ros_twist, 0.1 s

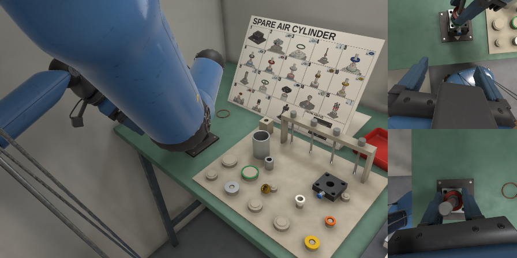R 494 146 896, 0 50 -87, 100 1 0, 38. L 353 203 955, 46 -19 -86, -39 -92 0, 94. Base. Camera -8 -416 1431, 53 58 -61, 64 -75 -15

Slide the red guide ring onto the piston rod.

right_twist: {linear: {x: 0.000, y: 0.000, z: 0.000}, angular: {x: 0.00, y: 0.00, z: 0.00}}
right_gripper: {position: 0.053}
left_twist: {linear: {x: 0.000, y: 0.000, z: 0.000}, angular: {x: 0.00, y: 0.00, z: 0.00}}
left_gripper: {position: 0.094}
cmd_vel: {linear: {x: 0.000, y: 0.000}, angular: {z: 0.00}}
